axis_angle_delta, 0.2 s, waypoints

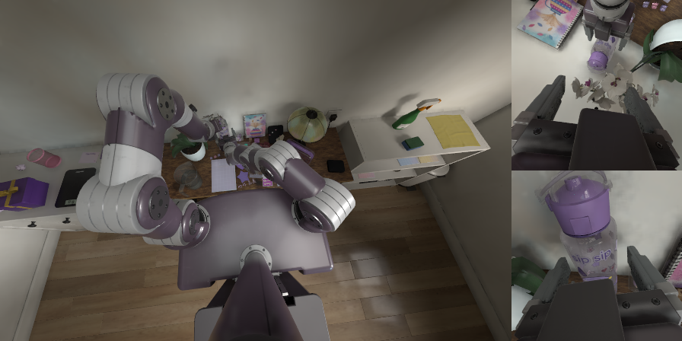R 594 114 885, 92 22 -31, 24 -97 2, 91. L 488 128 1090, 64 -9 -76, -16 96 -24, 94. Camera 0 -5 1733, 37 -4 -93, -11 -99 0

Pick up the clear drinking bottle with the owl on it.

right position: 2.2 0.6 -0.7; rotation: -0.32 0.63 -0.71 0.1; gripper: 8.8
left position: 0.0 0.0 0.0
